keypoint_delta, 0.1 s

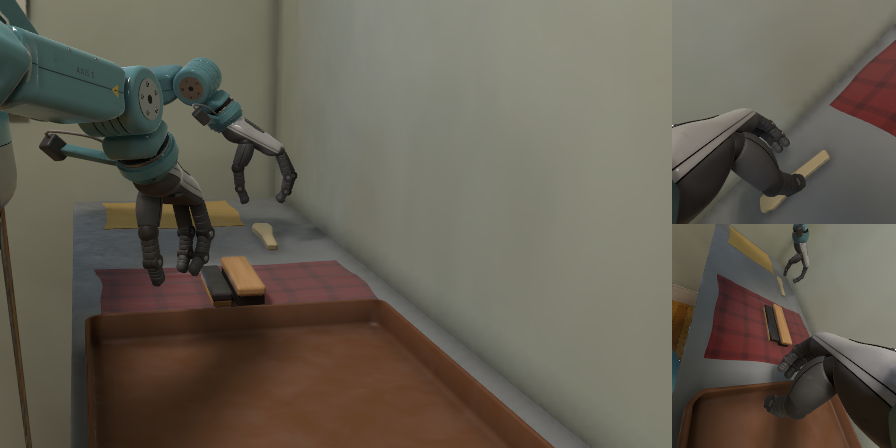R -179 258 952, 1 100 1, 42 -1 91, 40, tips 15 19 124, 21 75 125, 4 74 125. L -119 265 1467, 3 100 0, -98 3 -21, 47, tips 15 -16 124, 21 -77 125, 4 -78 125. Base. Camera 353, 1 21 98, 100 -3 0

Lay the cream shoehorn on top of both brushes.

R500500500502500504498500496t500500500i500500500m500500500 L501515549496500499505500500t500500500i500500500m500501500 B500500500
